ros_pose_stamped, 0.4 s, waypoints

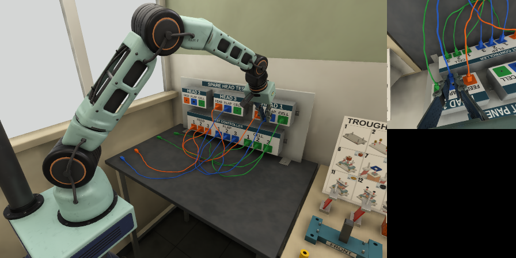R 699 -221 239, 57 -1 -82, 3 100 1, 13. Base. Camera -134 -508 570, 71 57 -41, 62 -79 -3
pose: {position: {x: 0.6987, y: -0.2211, z: 0.2387}, orientation: {x: 0.014, y: 0.955, z: 0.000, w: 0.296}}
gripper: {position: 0.0128}
base: {forward: 0.0000, left: 0.0000, turn_left: 0.000}

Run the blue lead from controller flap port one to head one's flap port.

pose: {position: {x: 0.7087, y: -0.2209, z: 0.2327}, orientation: {x: 0.005, y: 0.954, z: 0.004, w: 0.299}}
gripper: {position: 0.0000}
base: {forward: 0.0000, left: 0.0005, turn_left: 0.000}
